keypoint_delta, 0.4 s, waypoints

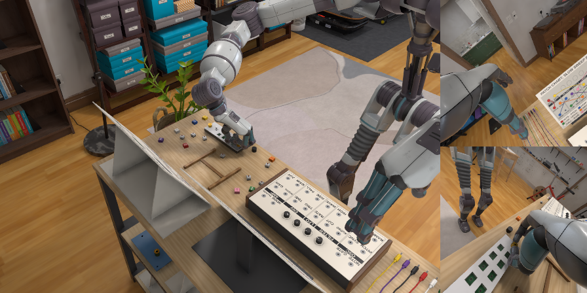R 59 912 1042, 0 100 2, 88 1 -47, 1, tips 24 42 133, 27 73 135, 9 54 86. L 262 453 370, 0 100 0, 86 0 51, 119, tips 22 14 152, 30 -130 154, 6 -130 154. Base. Camera 936, -1 66 75, 100 1 0

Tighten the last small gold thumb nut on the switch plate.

R497500505516501502489500490t501506498i501495498m500500494 L500500500 B500500500
